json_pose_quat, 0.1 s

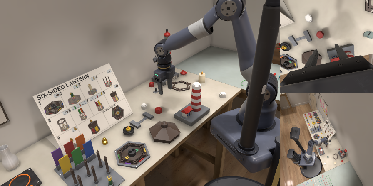R 373 302 143, -1 -1 -100, 41 -91 0, 58. Base. Camera -595 733 772, 82 -25 -52, -34 -94 -8
{"arm": {"position": [0.373, 0.302, 0.143], "rotation": [0.002, 0.978, 0.208, -0.005], "gripper": 0.058}, "base": [0.000, 0.000, 0.000]}

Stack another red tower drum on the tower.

{"arm": {"position": [0.388, 0.327, 0.100], "rotation": [-0.001, 0.978, 0.208, -0.003]}}
